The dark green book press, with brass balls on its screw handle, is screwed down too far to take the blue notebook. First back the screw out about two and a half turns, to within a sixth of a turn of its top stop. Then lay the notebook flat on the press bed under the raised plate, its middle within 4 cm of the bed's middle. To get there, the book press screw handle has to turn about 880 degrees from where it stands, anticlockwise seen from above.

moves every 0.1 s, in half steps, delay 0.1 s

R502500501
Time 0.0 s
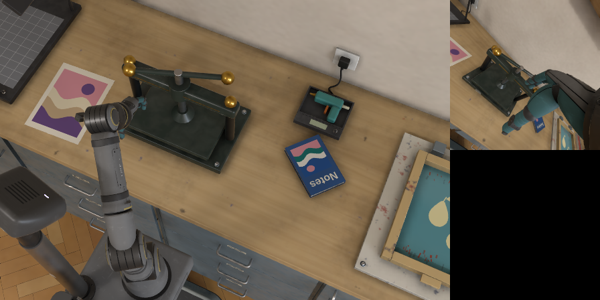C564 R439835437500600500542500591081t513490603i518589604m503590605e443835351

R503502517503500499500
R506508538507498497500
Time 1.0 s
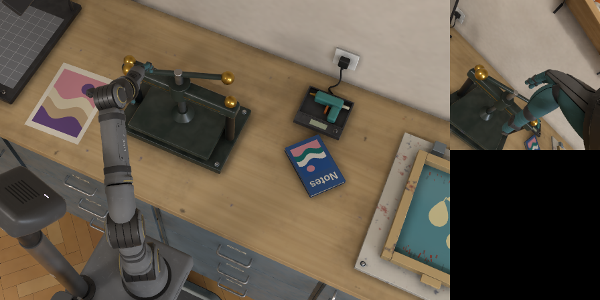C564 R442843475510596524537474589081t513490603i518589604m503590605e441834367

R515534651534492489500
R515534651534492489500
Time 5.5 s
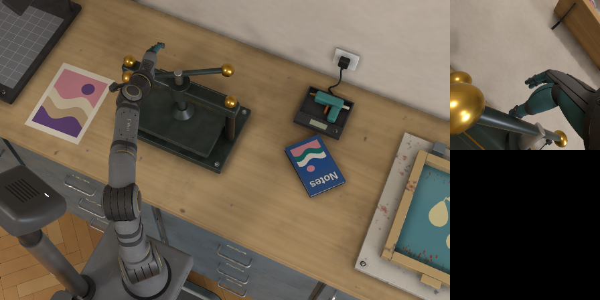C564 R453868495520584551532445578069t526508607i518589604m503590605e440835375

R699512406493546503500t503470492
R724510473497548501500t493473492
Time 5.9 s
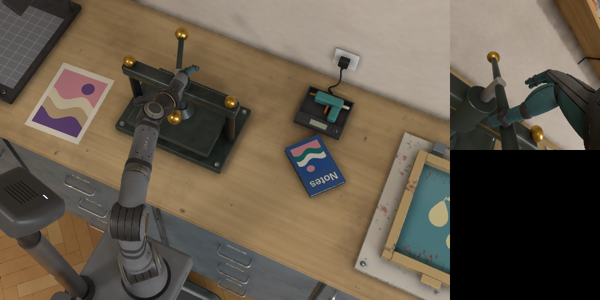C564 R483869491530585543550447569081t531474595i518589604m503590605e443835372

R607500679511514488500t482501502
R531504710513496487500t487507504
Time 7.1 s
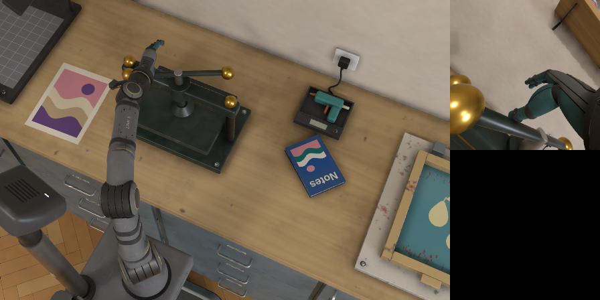C564 R449868501519583552529445578068t520509606i518589604m503590605e438836377

R678512383492542504500t503476495
R700512438494544501500t496475494
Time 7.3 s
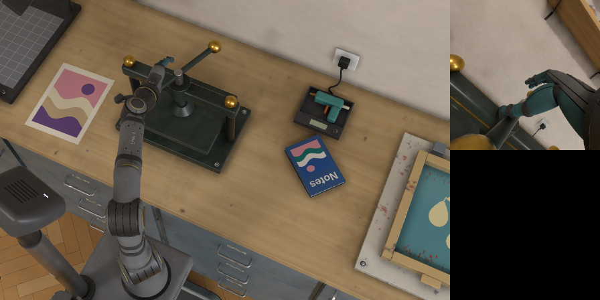C564 R464869488524585547540447575080t534497603i518589604m503590605e443834368

R684508490499538497500t493479495
R653500522501530496500t488487497
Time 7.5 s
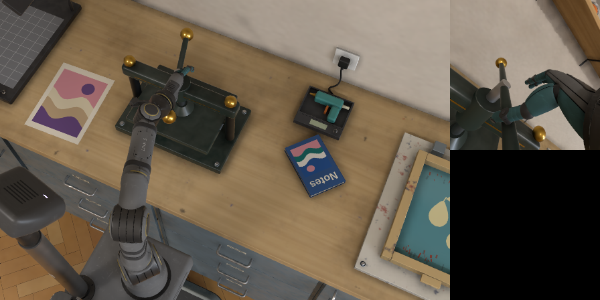C564 R478870487528585544548448570081t534481598i518589604m503590605e444834368

R602474527t485495500
R560444518t485503502
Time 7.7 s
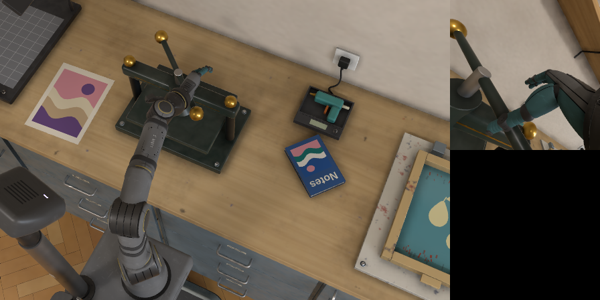C564 R485869489531585543551447568081t530477597i518589604m503590605e442835373

R538414504t486507504
R538400494t487511505
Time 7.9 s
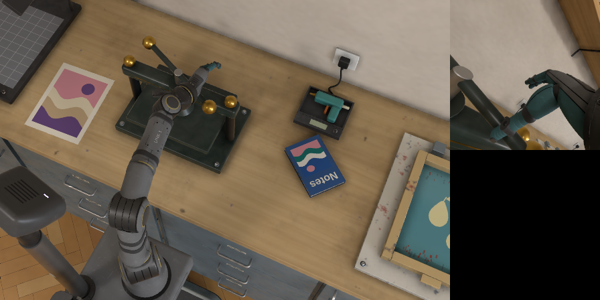C564 R488863490532585542551447568081t520479599i518589604m503590605e443835374

R559410487t490511504
R579430483t495507503
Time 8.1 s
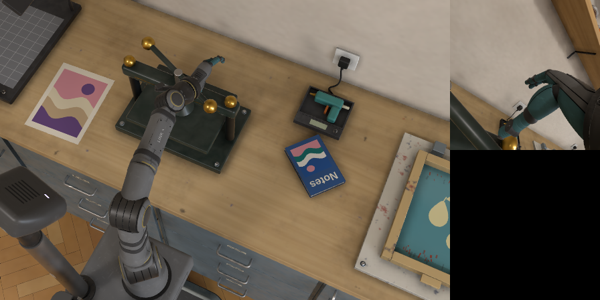C564 R492855489532585542551447568081t513486602i518589604m503590605e443835375

R568456485t500503502
R544476491
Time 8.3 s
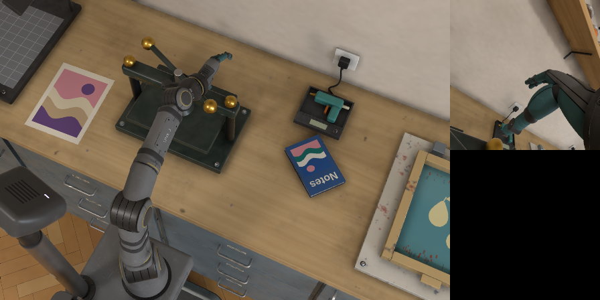C564 R499851487532585542551447568081t512489603i518589604m503590605e444836376

hold
hold
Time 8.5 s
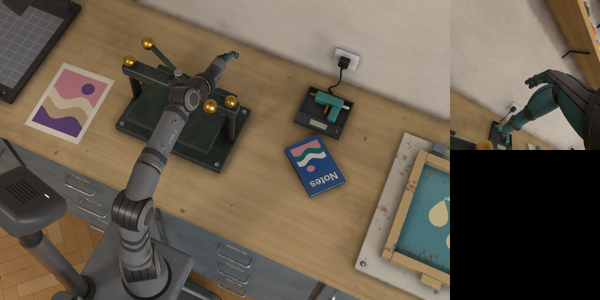C564 R500850487532585543551447568081t512489603i518589604m503590605e444836376

hold
hold
hold
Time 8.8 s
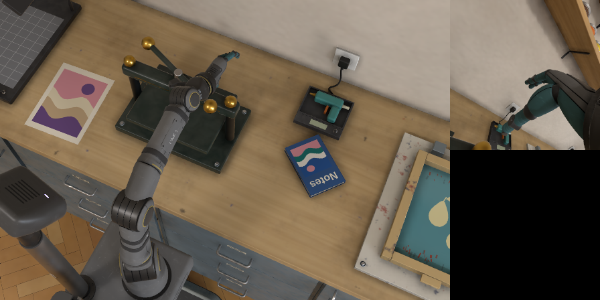C564 R500850487532584543551447568081t513489603i518589604m503590605e444836376

hold
hold
R502502501
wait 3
Rt507507501i500498500m500495500
Rt515515501i500495501m500483500
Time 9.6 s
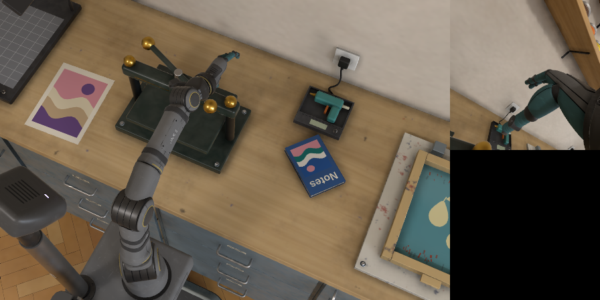C564 R500850487532584543551447568081t513490603i518589604m503589605e444836376

Rt515526501i500485503m500481500
Rt512532499i500482502m500484500
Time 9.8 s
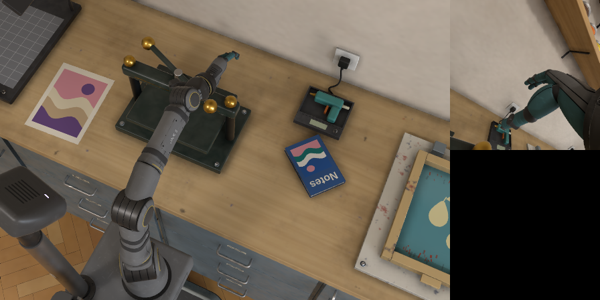C564 R500850487532584543551447568070t523500605i518585605m503579605e444836376

Rt509534494i500485502m500486500
Rt506535487i500490500
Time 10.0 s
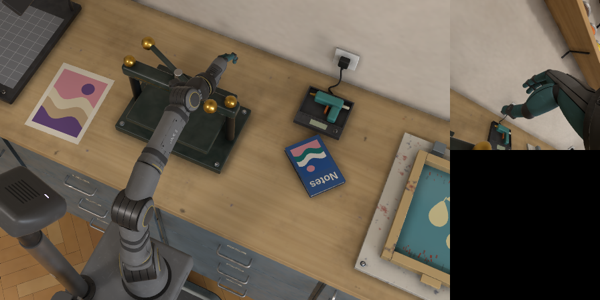C564 R500850487532584543551447568039t530519605i518572607m503569605e444836376

Rt503532483i500493499
Rt499528479
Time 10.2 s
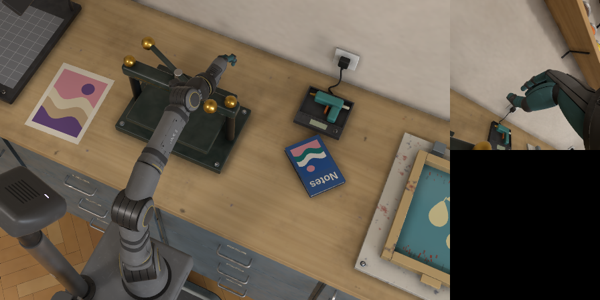C564 R500850487532584543551447568011t534541597i518567607m503562605e444836376

Rt497523479i500496498
Rt497516484
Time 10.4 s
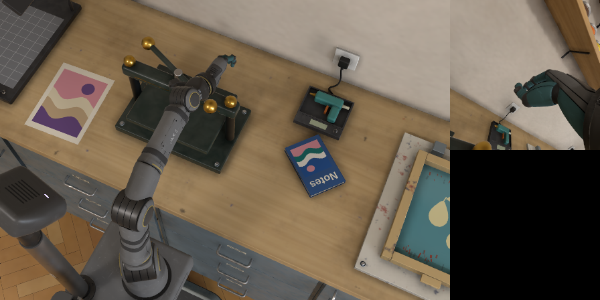C564 R500850487532584543551447568000t534558585i518563606m503562605e444836376

hold
Rt501503495
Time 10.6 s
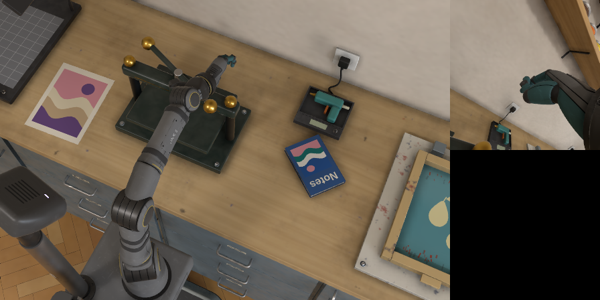C564 R500850487532584543551447568000t533569574i518561605m503561605e444836376

Rt507502494
Rt509502493
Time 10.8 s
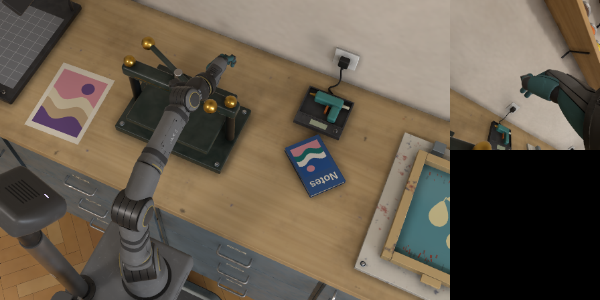C564 R500850487532584543551447568000t535570571i518561605m503561605e444836376

R503500499t508503493
R509502501500502500500t505503494
